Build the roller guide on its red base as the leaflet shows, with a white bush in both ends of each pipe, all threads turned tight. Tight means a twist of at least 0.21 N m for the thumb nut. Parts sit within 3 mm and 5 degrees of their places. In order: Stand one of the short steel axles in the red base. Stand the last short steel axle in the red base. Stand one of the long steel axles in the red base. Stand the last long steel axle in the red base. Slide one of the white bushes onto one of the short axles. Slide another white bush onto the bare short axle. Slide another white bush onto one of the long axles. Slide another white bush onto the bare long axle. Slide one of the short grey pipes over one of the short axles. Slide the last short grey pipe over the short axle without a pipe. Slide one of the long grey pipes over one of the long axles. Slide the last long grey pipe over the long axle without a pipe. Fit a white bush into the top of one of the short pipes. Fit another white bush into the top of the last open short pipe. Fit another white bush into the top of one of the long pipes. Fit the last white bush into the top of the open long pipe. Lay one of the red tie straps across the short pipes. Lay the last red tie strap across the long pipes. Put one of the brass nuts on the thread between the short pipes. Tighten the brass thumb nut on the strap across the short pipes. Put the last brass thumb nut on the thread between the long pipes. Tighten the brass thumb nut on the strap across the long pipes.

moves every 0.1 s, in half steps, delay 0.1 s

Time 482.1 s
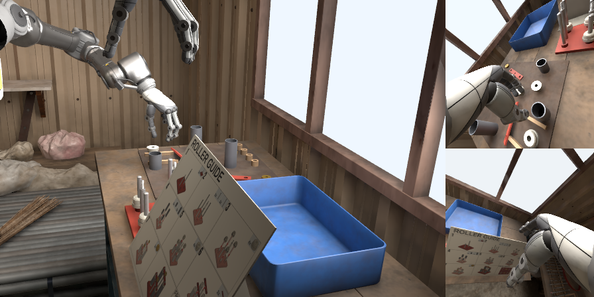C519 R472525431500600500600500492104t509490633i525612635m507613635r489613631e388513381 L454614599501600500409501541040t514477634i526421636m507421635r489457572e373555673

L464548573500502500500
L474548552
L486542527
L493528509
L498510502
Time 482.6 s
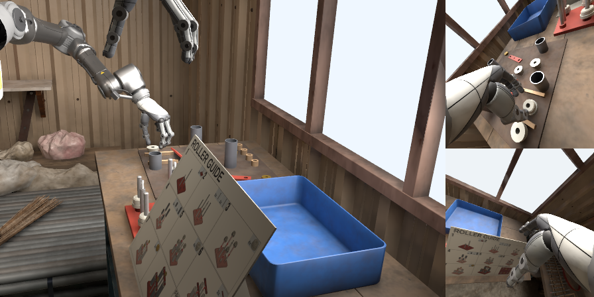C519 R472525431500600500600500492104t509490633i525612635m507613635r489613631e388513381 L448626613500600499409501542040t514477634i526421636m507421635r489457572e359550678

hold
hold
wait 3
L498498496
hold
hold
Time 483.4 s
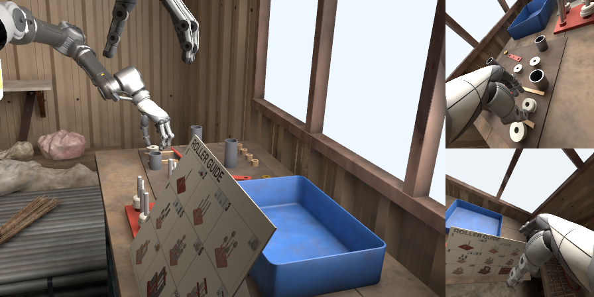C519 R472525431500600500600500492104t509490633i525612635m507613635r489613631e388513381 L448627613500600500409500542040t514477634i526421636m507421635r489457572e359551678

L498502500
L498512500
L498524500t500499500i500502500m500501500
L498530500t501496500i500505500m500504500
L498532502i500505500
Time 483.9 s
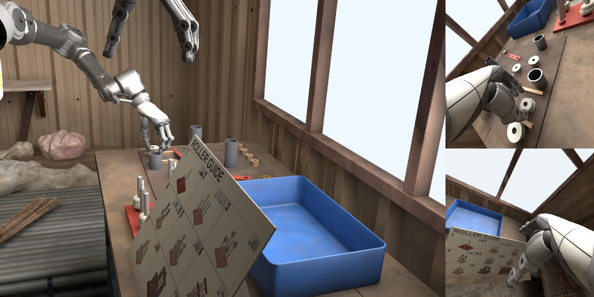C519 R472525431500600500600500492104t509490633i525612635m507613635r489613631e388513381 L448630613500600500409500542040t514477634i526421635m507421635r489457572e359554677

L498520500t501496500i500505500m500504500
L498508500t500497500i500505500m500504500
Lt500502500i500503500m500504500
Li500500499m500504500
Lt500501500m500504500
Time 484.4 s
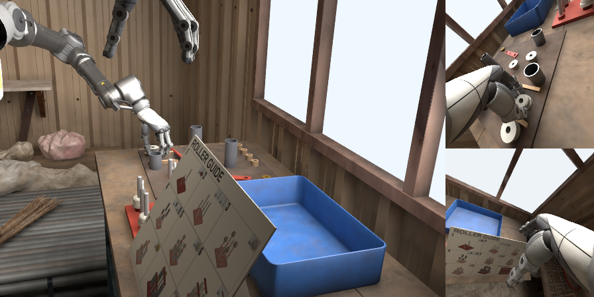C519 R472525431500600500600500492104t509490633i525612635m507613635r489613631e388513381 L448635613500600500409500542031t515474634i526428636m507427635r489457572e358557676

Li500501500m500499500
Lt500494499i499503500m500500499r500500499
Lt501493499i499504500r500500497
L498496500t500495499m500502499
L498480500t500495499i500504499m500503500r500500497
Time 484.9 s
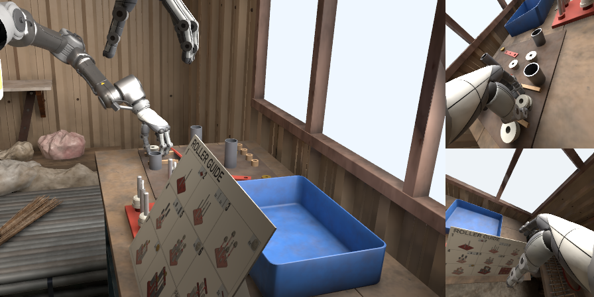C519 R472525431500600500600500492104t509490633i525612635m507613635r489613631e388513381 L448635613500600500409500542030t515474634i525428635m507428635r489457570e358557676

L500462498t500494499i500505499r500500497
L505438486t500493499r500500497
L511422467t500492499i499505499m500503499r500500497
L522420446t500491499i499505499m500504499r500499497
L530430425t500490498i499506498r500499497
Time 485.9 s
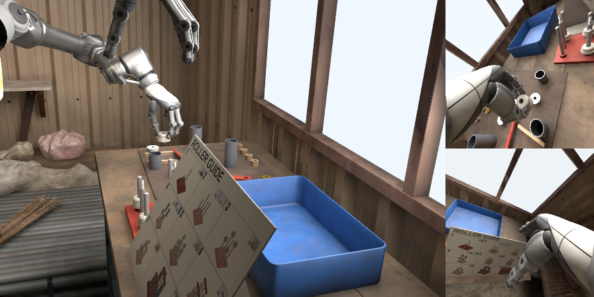C519 R472525431500600500600500492104t509490633i525612635m507613635r489613631e388513381 L460607584500600500409500542028t515474634i526429635m507430635r489455561e382559669

L526468398t500489498
L524468398t500489498
L521468396t500489498
L517468396t500489498
L515468396t500489497
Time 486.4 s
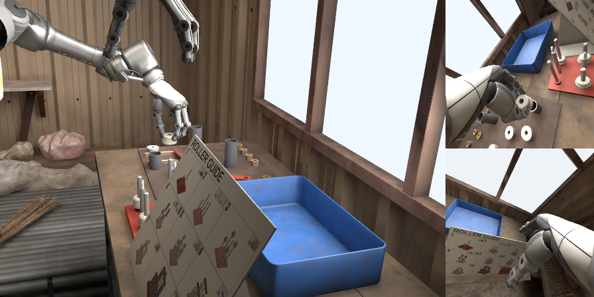C519 R472525430500600500600500492104t509490633i525612635m507613635r489613631e388513381 L467599555500600500409500542028t515474634i526429636m507430635r489454560e407567649

L513472397t500489497e573498408
L509476397t500489497
L506488407t500489498
L504500423t500489498
L500512454t500489498
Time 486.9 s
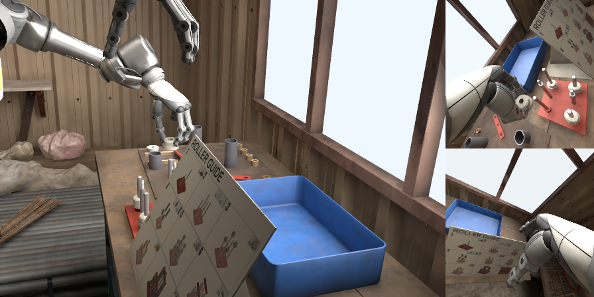C519 R472525430500600500600500492104t509490633i525612635m507613635r489613631e388513381 L470594528500600500409500542028t515474634i526429636m507430635r489454560e425568624

L498520480t500489498
L498514496498502500500t500489498
Lt500489498
Lt500489498
Lt500489498
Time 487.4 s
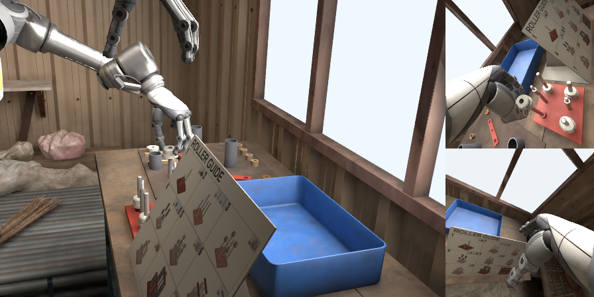C519 R472525430500600500600500492104t509490633i525612635m507613635r489613631e388513381 L471597523500600500409500542028t515474634i526429636m507430635r489454560e427571618

Lt500489498
Lt500489498
L496498504t500489497
L497498506t500489497
Lt500489497
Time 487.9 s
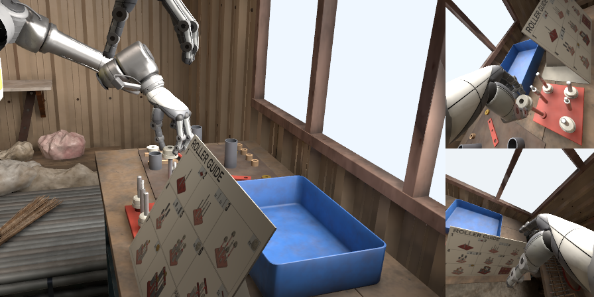C519 R472525430500600500600500492104t509490633i525612635m507613635r489613631e388513381 L470597523500600500409500542028t515474634i526429636m507430635r489454560e427571618

Lt500489498
Lt500489498
Lt500489498
L498502502t500489498
L500506502498500498500t499489498
L500508502496500498500t499489498
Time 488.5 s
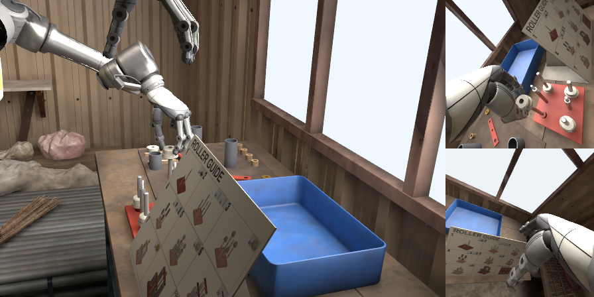C519 R472525430500600500600500492104t509490633i525612635m507613635r489613631e388513381 L470597523500600500409500542028t515474634i526429636m507430635r489454560e426571618

L498508504t499489498
L498506504t499489498
L498506502t499489498
L498506500t499489497
L496508500t499489497
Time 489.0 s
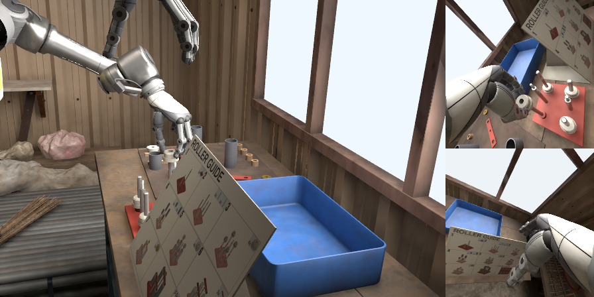C519 R472525430500600500600500492104t509490633i525612635m507613635r489613631e388513381 L471600524501600498409501542028t515474634i526429636m507430635r489454560e425573619

L496506502t499489497
Lt499489498
Lt499489498
Lt499489498
Lt499489498
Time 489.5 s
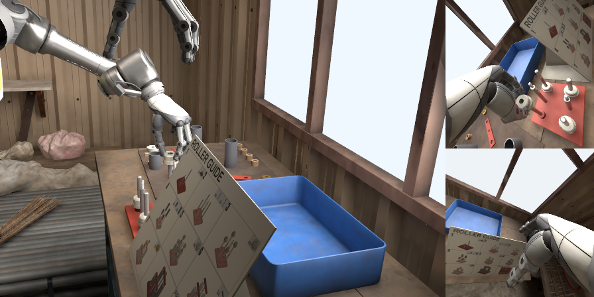C519 R472525430500600500600500492104t509490633i525612635m507613635r489613631e388513381 L471601524501600498409501542028t515474634i526429636m507430635r489454560e424574619

L498504502t499489498
L498518502t499489498
L498540502t499489497
L498562502t499489497e482528500
L498576502t499489497e478534500
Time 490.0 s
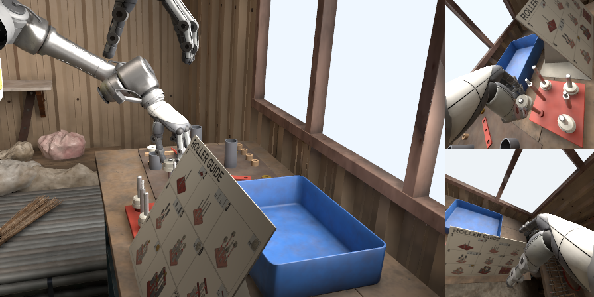C519 R472525430500600500600500492104t509490633i525612635m507613635r489613631e388513381 L471608523500600498409501542028t515474634i526429636m507430635r489454560e423576619

L498582502t499489498e474538498
L496574502t499489498e476536496
L496552500t499489498e482526496
L498532500t499494499i500503499m500502499e490514495
L498514502t500499500i500501500m500501500
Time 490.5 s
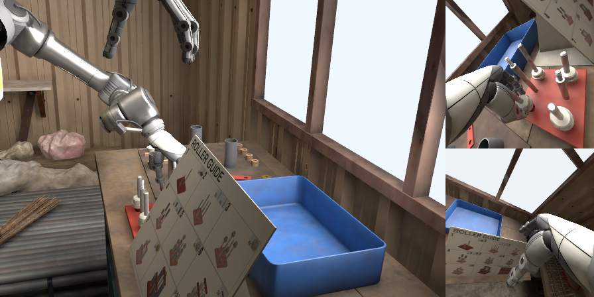C519 R472525430500600500600500492104t509490633i525612635m507613635r489613631e388513381 L471626523500600498410501543028t515474634i526429636m507430635r489454560e417585619

Lt500501500i500499500m500499500
L498500502
Li500499500m500499500
Lt500501500i500498500m500498500
Lt499504499i500495500m500495500
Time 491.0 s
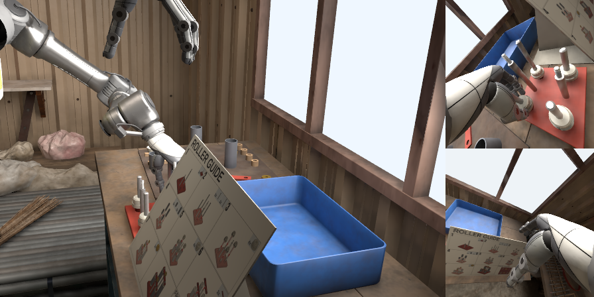C519 R472525430500600500600500492104t509490633i525612635m507613635r489613631e388513381 L471627523501600498409501542032t514476634i526428636m507428635r489454560e416586619

Lt499507499i500491500m500492500r500502505
Lt499504500m500493500r500503507
Lt500501500r500502508
L498492502t500498501i500499500r500501506
L498476502t500498500r500500504
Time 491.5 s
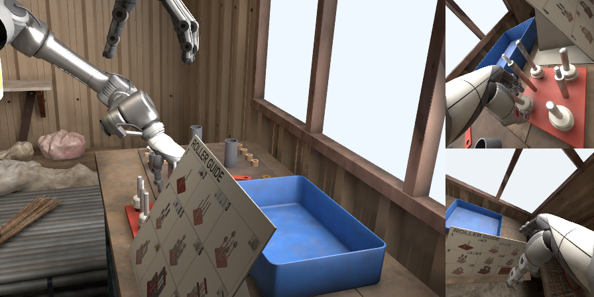C519 R472525430500600500600500492104t509490633i525612635m507613635r489613631e388513381 L471627523501600498409501542046t513481634i526419636m507420635r489457568e416586619

L498460504t500502500i500497500m500497500
L499448508r500500501
L500448524r500500501
L505458554
L505476582502500500500
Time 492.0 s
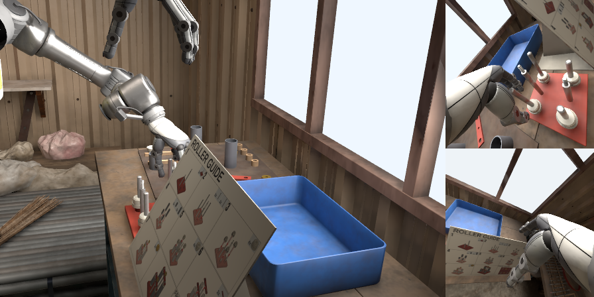C519 R472525430500600500600500492104t509490633i525612635m507613635r489613631e388513381 L471616527501600498410502543050t513482634i526416636m507417635r489457571e418581621

L506490600502502502500e474466578
L509502606502502502500e467466581
L509516602e458476574
L505526584
L502530552502500500500
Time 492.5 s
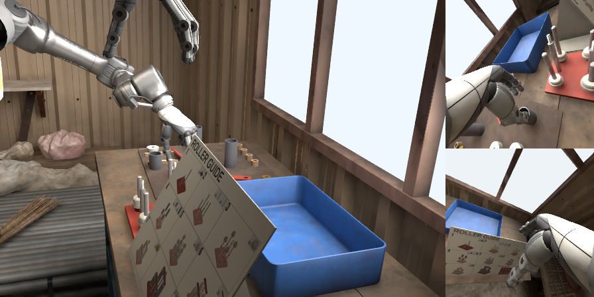C519 R472525430500600500600500492104t509490633i525612635m507613635r489613631e388513381 L474617553500600499410500543050t513482634i526416636m507417635r489457571e410574641

L500526526
hold
L500502502
hold
hold
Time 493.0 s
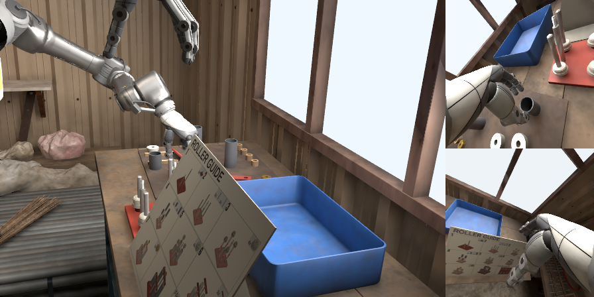C519 R472525430500600500600500492104t509490633i525612635m507613635r489613631e388513381 L474621558500600500410500543050t513482634i526416636m507417635r489457571e405574646

hold
hold
L498498500
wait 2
L498514502
L498530502t500498500i500502500m500501500
L498538500t501495500i500506499m500505500
L496538500
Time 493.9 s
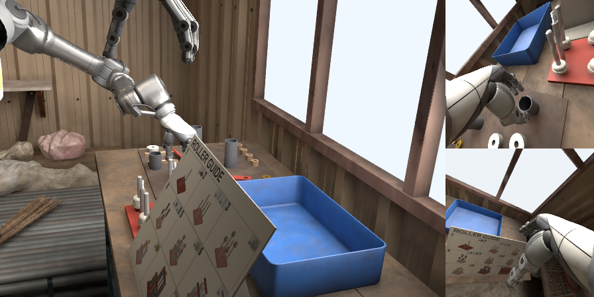C519 R472525430500600500600500492104t509490633i525612635m507613635r489613631e388513381 L474624558500600500410500543050t513482634i526416636m507417635r489457571e405576645

L496526500t501496500i500505500m500504500
L498510502t501496500i500504500m500504500
Lm500504500
Lt500501500i500504500m500504500
Lt500501500i499499500m499500500
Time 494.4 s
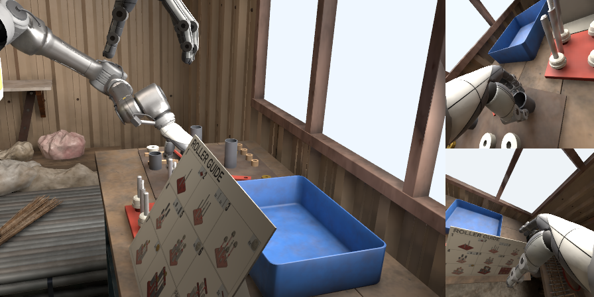C519 R472525430500600500600500492104t509490633i525612635m507613635r489613631e388513381 L474630558500600500410500543037t514477634i526424635m507424635r489457571e403579644

Lt500494499i499501500m500502499r500500499
L498496502t501487498i499504499m500503499r500500497
L496482500t501485497i499506499m500506498
L494464499500502500500t501487498i499507499m500507498r500500497
L485442487t501487498i499508499m500508498r500500497
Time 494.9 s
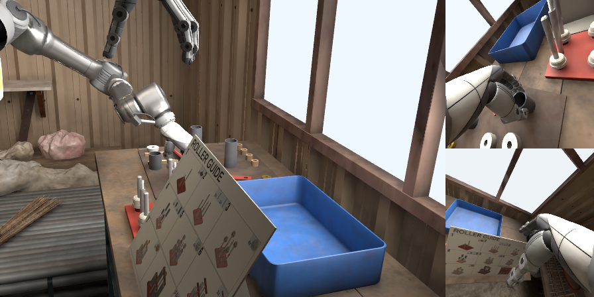C519 R472525430500600500600500492104t509490633i525612635m507613635r489613631e388513381 L474628558500600500410500544034t514475634i525424635m507424635r489457569e404577645

L474424472t500487498r500500497
L460422455t501487497r500500497e533478485
L449432438t501486497r500499497e538486471
L447444424t501486497r500499497
L451452416500502500500t501486497r500499497
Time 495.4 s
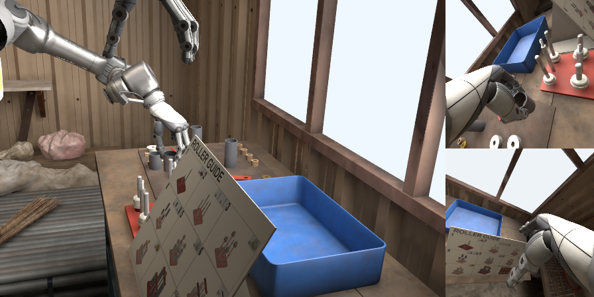C519 R472525430500600500600500492104t509490633i525612635m507613635r489613631e388513381 L466612549500600500410500544034t514475634i525425636m507425635r489456564e410573642

L456458409t501486497
L464462405t501486497r500499498
L474466402t501486497
L483468399500502502500t501486497r500498499e552492401
L495470398t501486497e548484400
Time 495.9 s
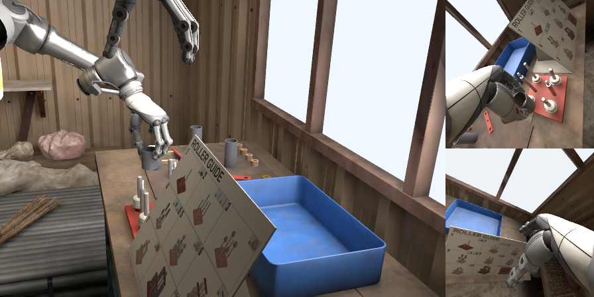C519 R472525430500600500600500492104t509490633i525612635m507613635r489613631e388513381 L456601524501600500411500545034t514475634i525425636m507425635r489455561e423576620

L506476399498502500500t501486497e538486400
L514490406t500486497e527490409
L517504418t500486497
L514524447t500486497
L508546473t500486497
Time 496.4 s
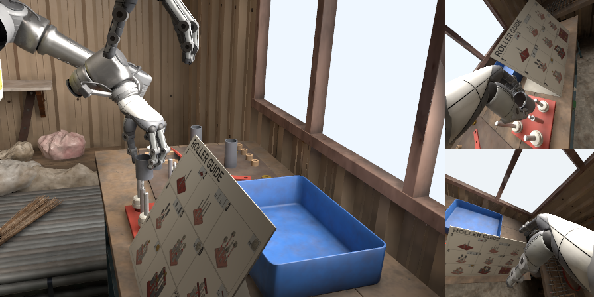C519 R472525430500600500600500492104t509490633i525612635m507613635r489613631e388513381 L458598497499600501411499546034t514475634i525425636m507425635r489453560e432572594

L501568494t500486497
L498576502t500486497
L498566504t500486497
L498544504t500486497e488516505
L498520504t500486497
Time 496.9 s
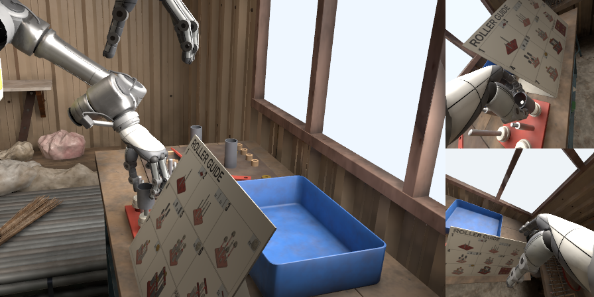C519 R472525430500600500600500492104t509490633i525612635m507613635r489613631e388513381 L459614493500600500411500546034t514475634i525425636m507425635r489453560e427581592

Lt500486497
L498498502t500486497
Lt500486497
L498498502t500486497
L498502502498500500500t500486497
L498506504494500502500t500486497
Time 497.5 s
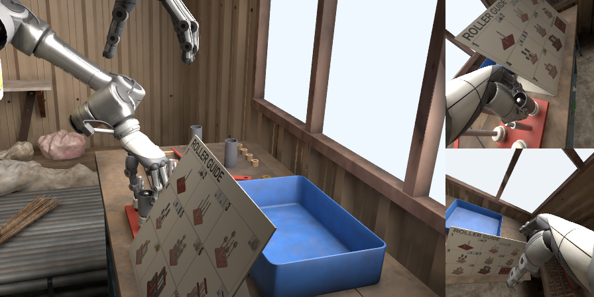C519 R472525430500600500600500492104t509490633i525612635m507613635r489613631e388513381 L459617493500600500411500546034t514475634i525425636m507425635r489453560e427581593

L498508504t500486497
L498506502t500486497
L496506502t500486497
L496508502t500486497
L498508502t500486497
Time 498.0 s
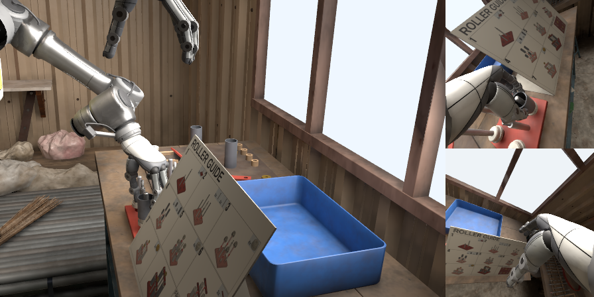C519 R472525430500600500600500492104t509490633i525612635m507613635r489613631e388513381 L459620493499600497411500546034t514475634i525425636m507425635r489453560e425583594

L498508502t500486497
L498506502t500486497
L498506500t500490498i500505499m500505499
Lt500497500i500502500m500502500
Lt500501500i500499500m500499500
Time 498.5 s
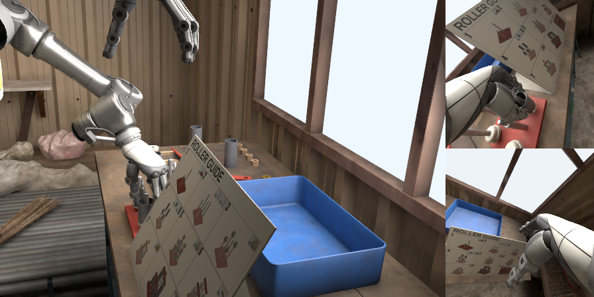C519 R472525430500600500600500492104t509490633i525612635m507613635r489613631e388513381 L459622493499600497411500546034t514475634i526425636m507425635r489453560e424585594

hold
Li500499500m500499500
Lt500501500i500499500m500499500
Lt500503500i500497500m500497500
Lt499507500i500493500m500493500r500501503
Lt499505500i500493500r500501506
Lr500501506
